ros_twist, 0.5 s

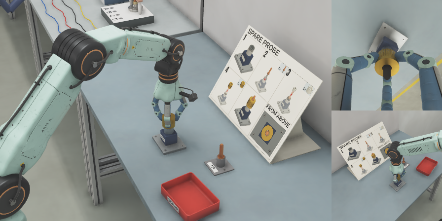R 449 340 98, 0 0 -100, -97 -24 0, 34, tips 0 -24 146, 22 12 146, -22 13 146. Camera 201 -1008 1066, 14 81 -56, 98 -19 -2

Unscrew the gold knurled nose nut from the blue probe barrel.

twist: {linear: {x: 0.001, y: 0.000, z: 0.000}, angular: {x: -0.01, y: 0.00, z: 0.37}}
gripper: {position: 0.019}
thumb: {thumb_x: 0.000, thumb_y: -0.008, thumb_z: 0.004}
index: {index_x: 0.006, index_y: 0.006, index_z: 0.007}
middle: {middle_x: -0.009, middle_y: 0.005, middle_z: 0.008}
